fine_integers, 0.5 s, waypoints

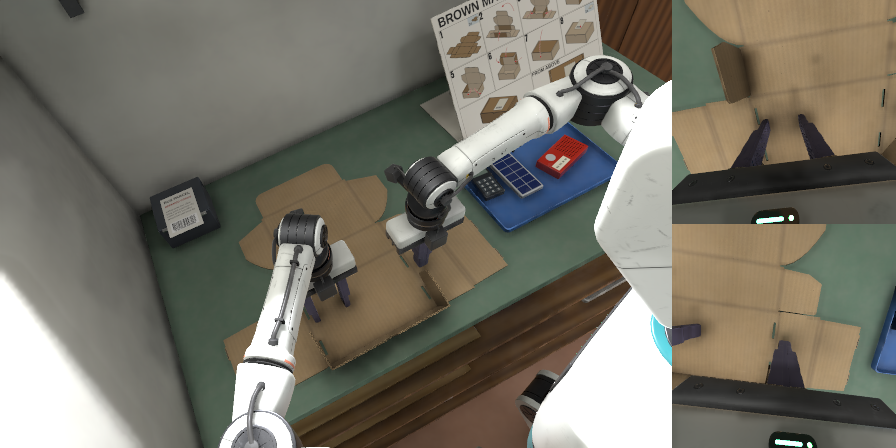R 453 -24 32, 9 -2 -100, -29 -96 0, 0. L 516 167 15, 0 0 -100, -29 -96 0, 53. Base. Camera 146 326 833, 50 -30 -81, -67 -72 -15
45289,-2352,3163,30954,-4595,1426,0,51642,16686,1471,31074,-4580,50,5337,0,0,0

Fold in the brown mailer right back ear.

51568,-10712,2634,31059,-4590,-13,5,51728,16723,-617,31073,-4576,-49,5357,1,5,4
